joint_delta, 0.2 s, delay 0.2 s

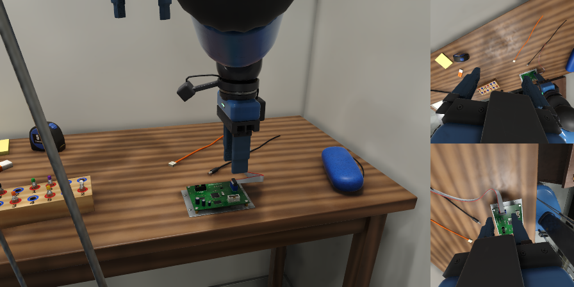R joints -14 7 74 0 -81 71, 460 -121 71, 0 0 -100, -84 -55 0, 40. L joints -11 28 87 0 -115 11, 579 122 311, 0 0 -100, 0 -100 0, 94. Torso joints 831. Camera -94 -269 360, 86 29 -41, 33 -95 1

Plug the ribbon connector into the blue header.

R500485611500402499501 L500500499500500500500
